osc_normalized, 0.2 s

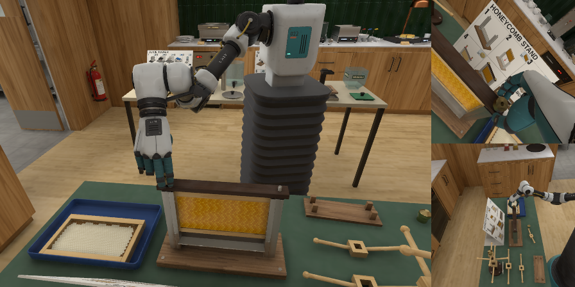R 550 -474 250, -1 -1 -100, 100 7 -1, 33, tips 15 23 124, 24 71 125, 7 71 125, -10 40 66, -21 39 59. Base. Camera 1013 -395 599, -86 7 -50, 9 100 -2

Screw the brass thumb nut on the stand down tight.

[0.002, 0.001, -0.004, -0.001, 0.001, 0.552, 0.50, 0.001, 0.004, 0.000, 0.000, -0.012, 0.000, 0.000, -0.006, 0.000, 0.000, 0.000, 0.000, 0.000, 0.000, 0.000, 0.000, 0.000, 0.000]
